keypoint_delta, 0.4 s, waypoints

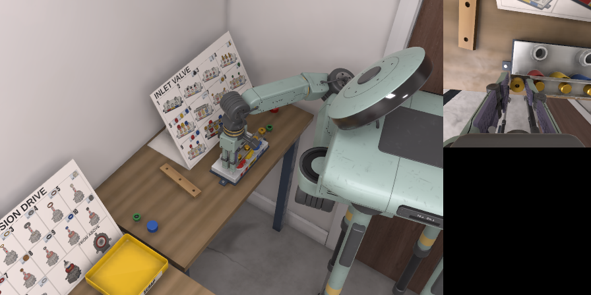R 57 1325 1120, 0 100 1, 50 -1 87, 29. Base. Camera 2178, 1 75 66, 100 -2 0

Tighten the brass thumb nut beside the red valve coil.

R500500500514500525485501475 B500500500
